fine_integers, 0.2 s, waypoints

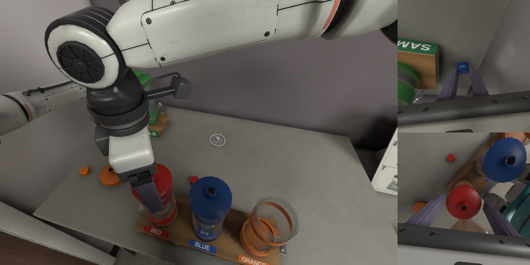R 318 112 196, 0 0 -100, -92 -38 0, 100. L 708 366 20, 42 6 -91, -13 99 0, 27. Base. Head 3 45. Camera 151 4 514, 70 4 -71, 5 -100 0
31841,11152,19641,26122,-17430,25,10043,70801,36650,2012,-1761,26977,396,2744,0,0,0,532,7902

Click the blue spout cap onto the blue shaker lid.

31823,11154,18903,29186,-11602,29,10043,70798,36645,1985,-1758,26977,402,1491,-40,-1,2,532,7902
